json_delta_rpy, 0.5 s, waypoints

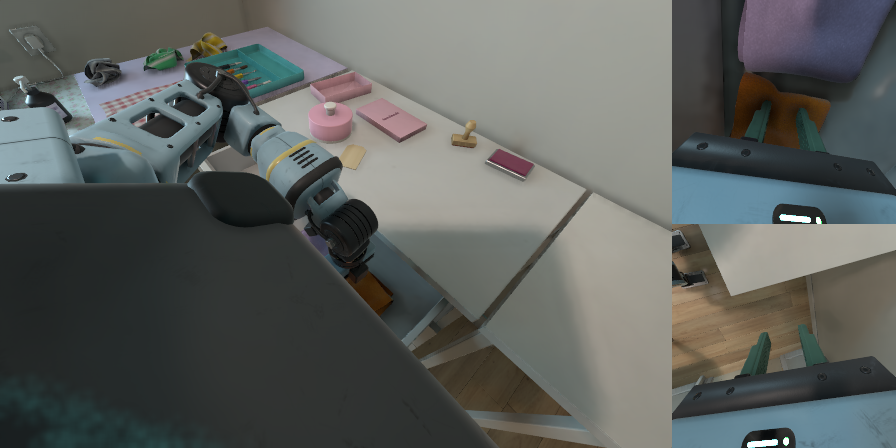R 496 -302 946, 19 1 -98, 98 -2 19, 40. L 347 217 698, 1 1 -100, 100 -1 1, 36. Base. Head 50 54. Camera 184 56 1227, 38 45 -81, 77 -64 0

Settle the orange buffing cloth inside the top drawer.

{"right": {"position": {"x": 0.3, "y": 0.4, "z": 0.1}}, "left": {"position": {"x": -0.7, "y": 2.8, "z": 38.5}, "rotation": {"roll": -0.3, "pitch": -0.3, "yaw": 0.5}}, "base": {"forward": 0.0, "left": 0.1, "turn_left": 0.0}}
